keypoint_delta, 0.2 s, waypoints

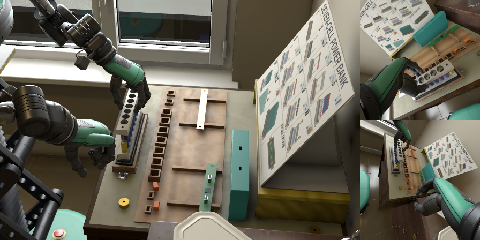R -169 691 745, 1 100 -1, 69 0 72, 22, tips 15 29 124, 24 66 126, 6 65 126, -10 40 66, -21 39 60. L -123 787 1072, -1 100 -2, -99 -1 10, 23, tips 15 -26 124, 24 -64 126, 6 -64 125, -10 -43 56, -22 -42 51. Base. Camera 1714, 0 61 79, 100 0 0

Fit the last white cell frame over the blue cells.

R500500500503500503497500497t500500500i500500500m500500500r500500500l500500500 L500502500515501498485500501t501485496i499508498m500506498r500500500l500500500
